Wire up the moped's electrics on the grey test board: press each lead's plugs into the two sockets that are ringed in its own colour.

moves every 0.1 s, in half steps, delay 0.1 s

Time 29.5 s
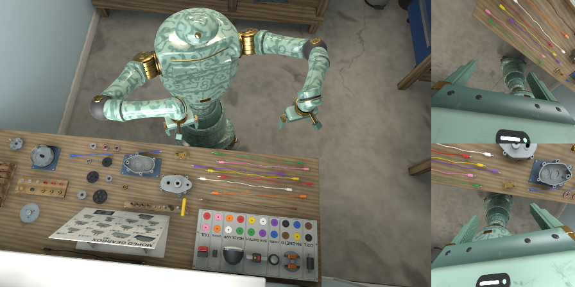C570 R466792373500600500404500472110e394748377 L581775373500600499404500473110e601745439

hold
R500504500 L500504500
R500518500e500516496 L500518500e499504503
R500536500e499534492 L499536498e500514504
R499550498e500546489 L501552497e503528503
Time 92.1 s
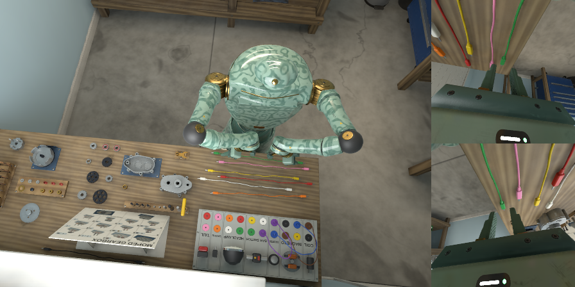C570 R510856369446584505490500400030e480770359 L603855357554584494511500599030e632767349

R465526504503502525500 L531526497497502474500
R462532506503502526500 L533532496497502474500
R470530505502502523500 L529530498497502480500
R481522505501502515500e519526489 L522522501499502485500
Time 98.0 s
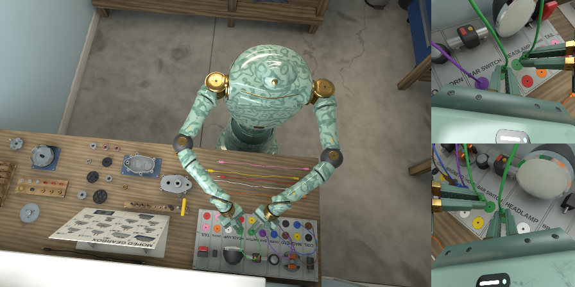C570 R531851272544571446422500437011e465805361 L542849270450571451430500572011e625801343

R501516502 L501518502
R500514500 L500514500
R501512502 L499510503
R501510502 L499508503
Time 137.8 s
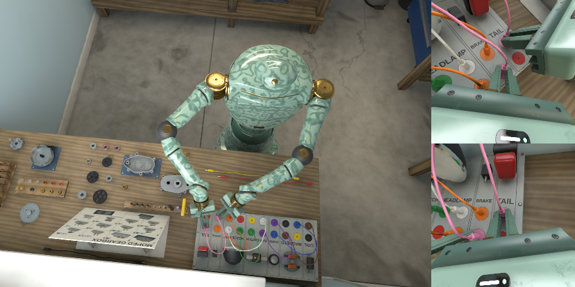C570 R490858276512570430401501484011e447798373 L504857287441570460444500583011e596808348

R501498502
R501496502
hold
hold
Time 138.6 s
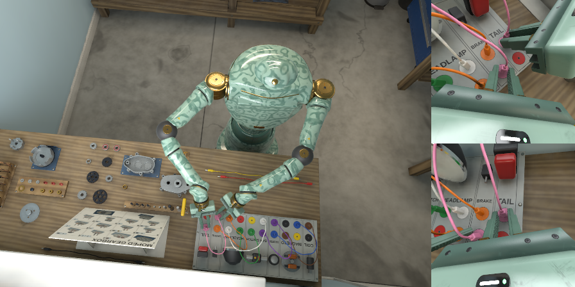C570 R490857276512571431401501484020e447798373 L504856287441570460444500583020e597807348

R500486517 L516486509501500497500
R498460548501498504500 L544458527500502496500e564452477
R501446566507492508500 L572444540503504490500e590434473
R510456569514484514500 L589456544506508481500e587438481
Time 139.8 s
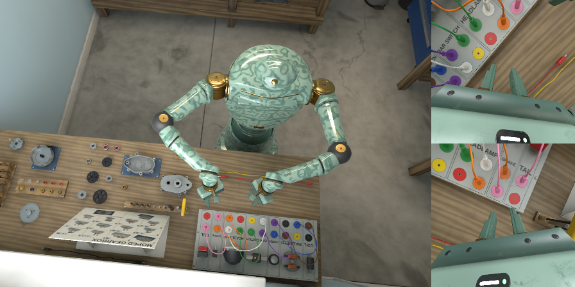C570 R498846303505590458415481450030e445783377 L545845304468592476461510591030e628786344

R523498540521478522500 L578498531509514471500
R523500540521478522500 L579500530509512471500
R525500540521478522500 L579500529508512469500
R523502540521478522500e536472476 L577502529508514469500
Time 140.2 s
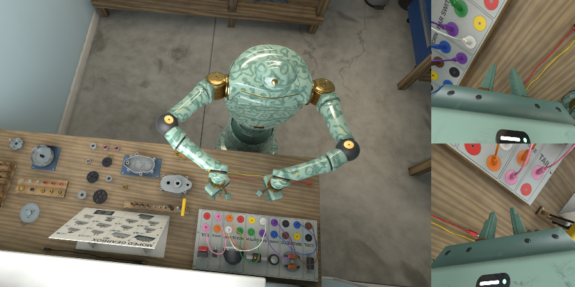C570 R503846311495596471428477434030e451779373 L561845310486598483471512595030e634781345

R523502540523476521500 L577502529508514469500
R523502539523478521500 L576502527509512471500
R525504538521478522500 L574504528509512471500
R523506539521478522500 L572506529509512471500e512474510
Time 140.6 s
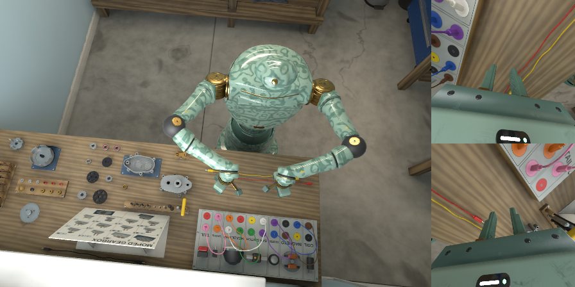C570 R509847320482597486446478419030e461773367 L578846317507599489484512598030e640776348

R522508537521478522500 L572510527508512469500e507478508
R522510537521478522500 L571510525508514469500
R521514535521476522500 L569514526508514469500
R521516535521476522500 L567514526507512472500
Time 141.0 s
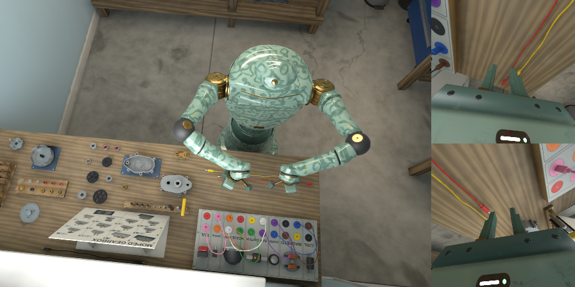C570 R513849328467594496464484408030e471771362 L593849322527596493496509600030e642772349

R521518535521478522500 L565516525507512472500
R521518533521478522500 L562518524509512471500
R518518532520478520500 L560518523509512471500
R517518530520480518500 L557518522507512472500
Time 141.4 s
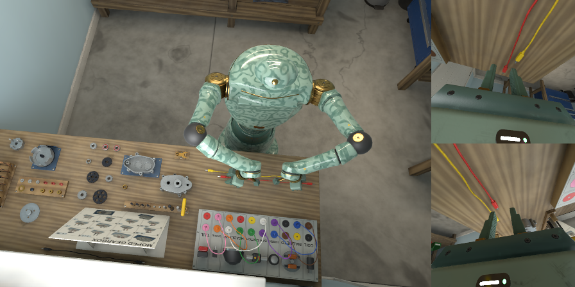C570 R517853334455589502480492402030e480771359 L605852326543590495504504600030e643772350

R513516525514484516500 L545512518505510479500
R507508514508490510500 L526508512502504489500
R502502506 L510502505500502496500
R501500502
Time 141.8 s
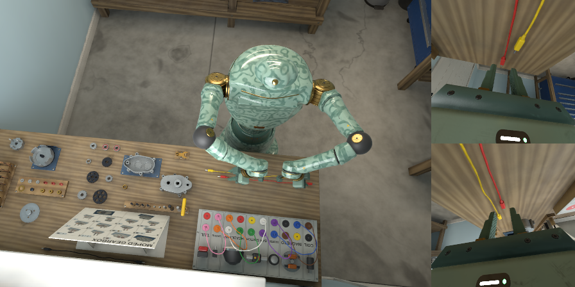C570 R519856338446584505490499400030e489773356 L613855329554584494510500599030e643772349

R501500502
hold
hold
R480516503502500516496 L519518499498498484496
R463532505505500530500 L535534496497498469500
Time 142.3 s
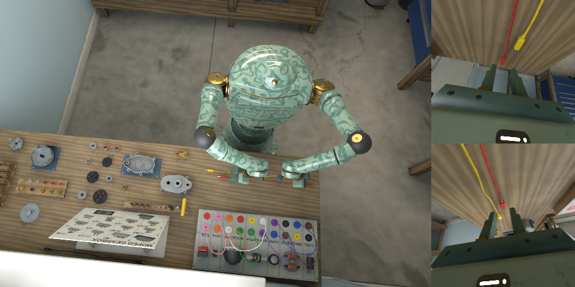C570 R519856338446584505490499400030e489773356 L613855329554584494510500599030e643772349

R465538504504498528500 L537538495498500471500e468536482
R475530503501498521500 L526528497497500480500e489538487
R484522504500500513500 L517522500498500488500e501536491
R491518503 L509520501e504528494
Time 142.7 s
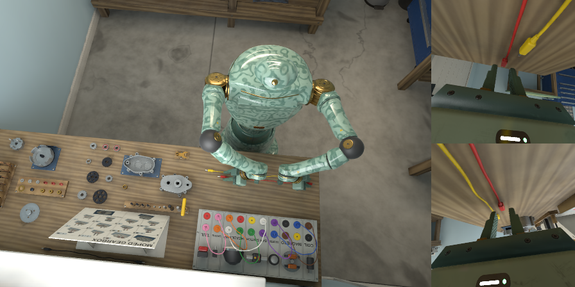C570 R512863338431572506491500400026e497778354 L620862328569572494509500600026e637780346

R494518502 L504518500e509526497
R494518502e492522496 L504516500e509526497
R499510503e492518496 L503510501e506516498
R499504503 Le502506499
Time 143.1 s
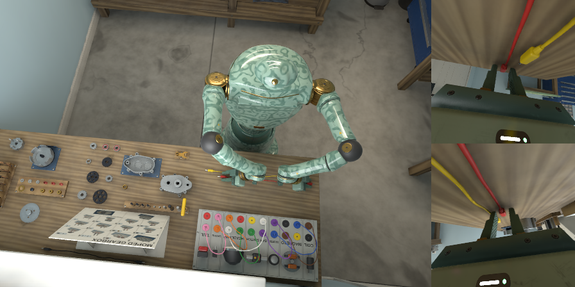C570 R511867339430571507491500400026e496781353 L621866328570571494509500600026e639784345

R499504503500500500500 L501502502500500500500
hold
hold
R499504503500500500474 L500502500502500499474
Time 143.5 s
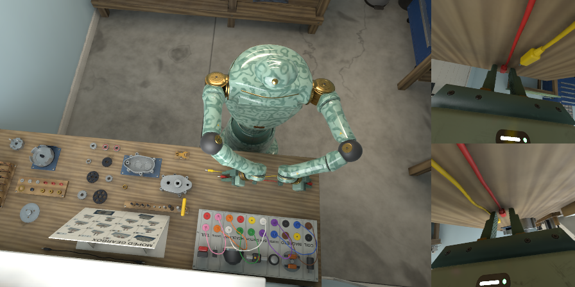C570 R511866339430571506491500400026e496782353 L621866328570571493509500600026e638784345

hold
hold
R499504496
hold
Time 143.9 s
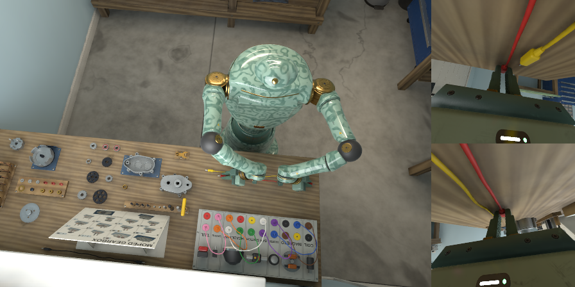C570 R511866339429570507491500400011e497782353 L621866328571570493509500600011e638784345

hold
R496482489490508489500 L483482495494492513500
R491462482480516480500 L466462489487484524500
R489448483476520475500 L458448485485482529500
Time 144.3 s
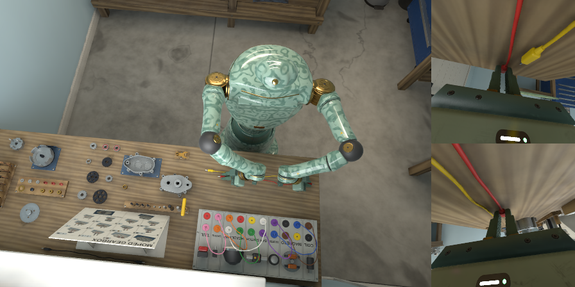C570 R510864338433574506487496401011e495781353 L619864327567574494506503600011e639783345

R491446486478520476500 L457448488484482527500
R494448483478520476500 L457452486484482527500
R492454479478520476500 L455456482483482530500
R489458476478520476500 L453458481483480530500
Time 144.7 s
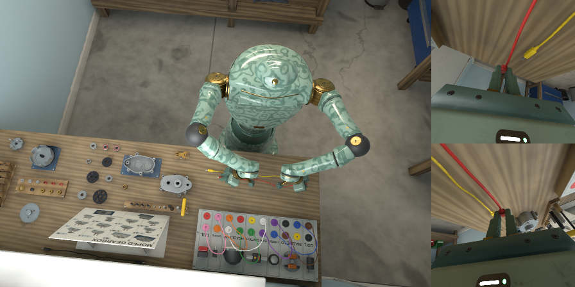C570 R508853333450587501469483407011e479770360 L608852323549587492489516598011e644775349

R487462475479520478500 L449462478484480527500
R488466473477520479500 L444466476484482527500
R487470471477520477500 L442470475485482529500
R486472469477518477500 L440474471485482529500
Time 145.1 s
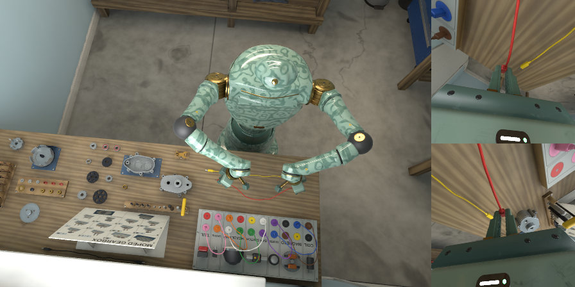C570 R506845327465593493452475416011e468767366 L597845319532594487472522593011e644772350

R486476467478518476500 L438476470482482528500
R487478464478520476500 L435478468482482528500
R486480462477520477500 L433480469482482528500
R484480463477520477500 L433480469485482529500
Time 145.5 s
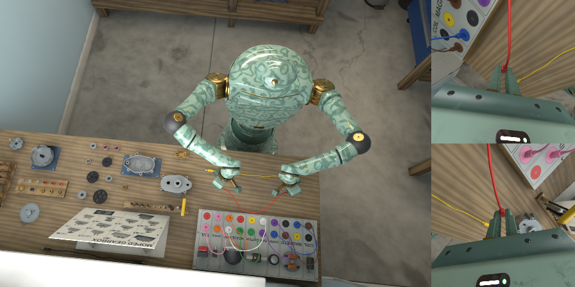C570 R503841320479596482436472428011e458768371 L584840312516597479455526585011e641772349

R484482463477520477500 L433482467485482529500
R484482463477520479500 L432482465483482530500
R486484462477518477500 L432482465482482528500
R486484462478518476500 L432484465482482528500
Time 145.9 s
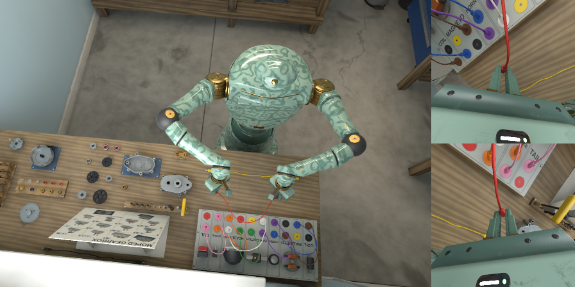C570 R500838313490595470424473441011e452770375 L571837305501596471441524577011e638773348

R484486461478520476500 L430484466483482530500
R484486461477520477500 L430486466483482530500
R486486461477520477500 L430486466482482528500
R486486461477520477500 L428486467482482528500
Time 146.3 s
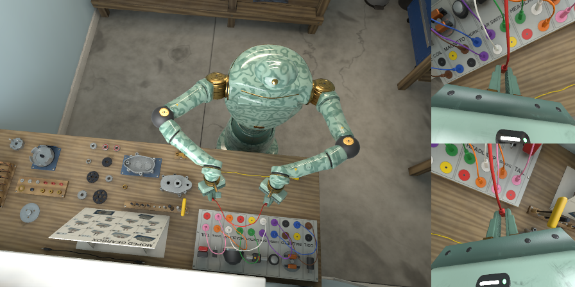C570 R497834303502589454411481459011e445776380 L555834297485590458425518564011e630776346

R484488461477520477500 L429488464482482528500
R484490461477518477500 L431490464483482530500
R486492461477518477500 L429494464483482530500
R486502462477520477500 L430502466482482528500
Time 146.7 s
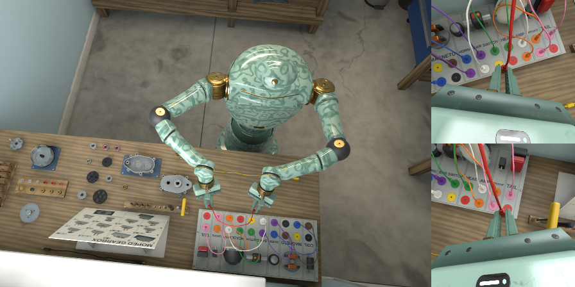C570 R494832295509579440404491474011e441781382 L540831289475580445415508552011e621779345

R487516464479518478500 L433516469484482525500
R491544476486512486500 L454544481488488519500
R496570489492506495500 L479568491
R499574498 L497574499497500503500
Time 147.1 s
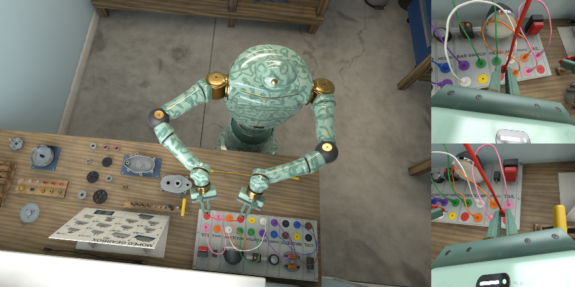C570 R492841289511571431401500484011e440788382 L530840285470572437410500544011e614788343

R501562502 L501564502
R500538504 L501540502
R501518502 L501518502
R501504502
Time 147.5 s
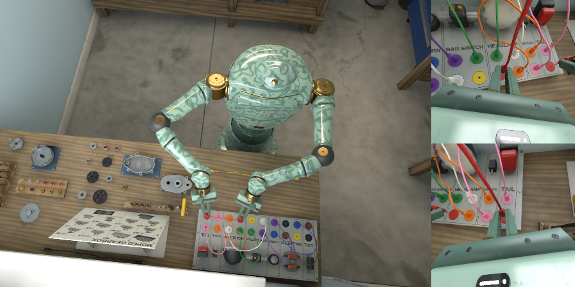C570 R492850289511571430401500484011e440793381 L530849284469571437410500544011e613793343

L501502502
hold
hold
R500506500501500497500 L503508501
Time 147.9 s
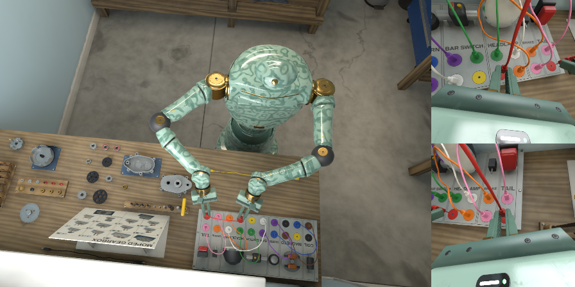C570 R492850289511571430401500484011e440793381 L530849284469571437410500544011e613794343

R498516501 L504518500
R498518501502500499500 L503522501
R501514502 L501516502e498502501
R501512502 L501512502
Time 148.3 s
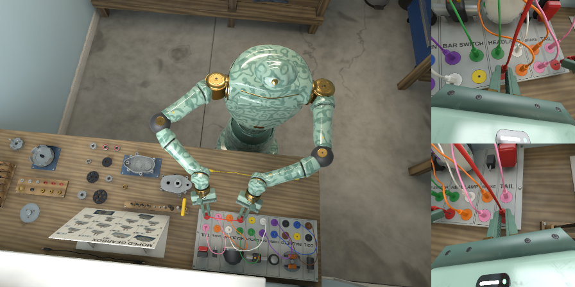C570 R491853289512571431401501484011e440794381 L530853284469571437410500544011e613796343

R501510502 L501508502
R500506500 L501508502
R500506500 L501508502
R501506502e500496500
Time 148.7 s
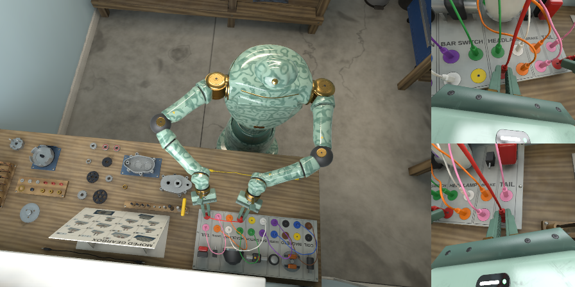C570 R492855289512571431401501484011e441795381 L531854285469571436410500544011e613796343

Re500494500
L500506500
hold
L500508500
L500520500
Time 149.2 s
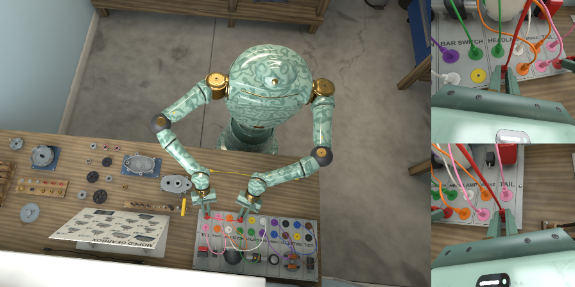C570 R492855289512571430401501484011e441795381 L531854285469571436410500544011e613796343

L499532498
L499532498
R500506500 L499536496
R500518500 L499530496
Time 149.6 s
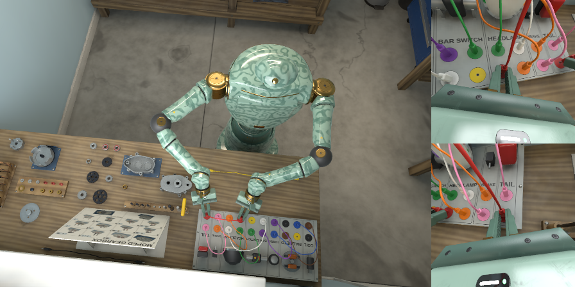C570 R492855289511571430401500484011e441795380 L531857284469570435410500544011e613798343

R501530497 L499528496
R500538496 L499524496
R500536496 L499518498
L499512498
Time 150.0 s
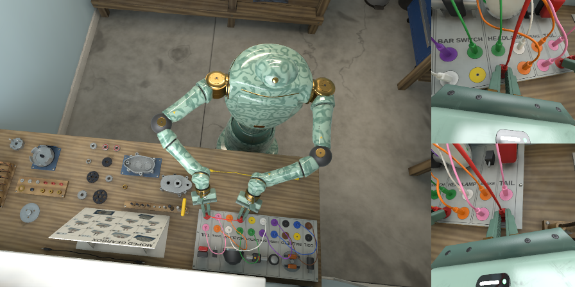C570 R492857289512570429401500484011e441797380 L531857284469569435410500544011e613799343

L500506500
R499522498 L500502500
R499516498 L500500500
R500510500
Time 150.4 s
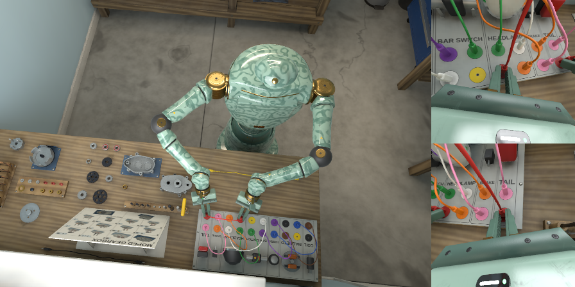C570 R492858289512570429401501484011e441797380 L531857284469570436410500544011e613799343

R500504500
R500500500 L501500502
R500498500
hold
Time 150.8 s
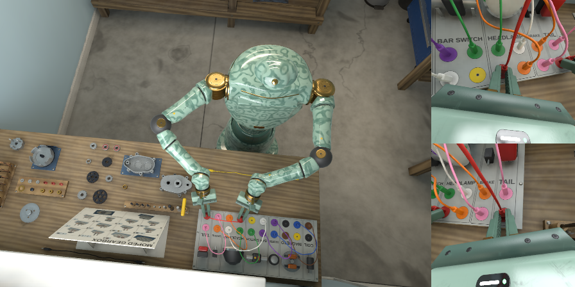C570 R492858289512571431401501484011e441796380 L531857284469571436410500544011e613798343

hold
hold
R501498502500500500510 L501500502502500499510
R501498502500500500509 L501500502502500499509
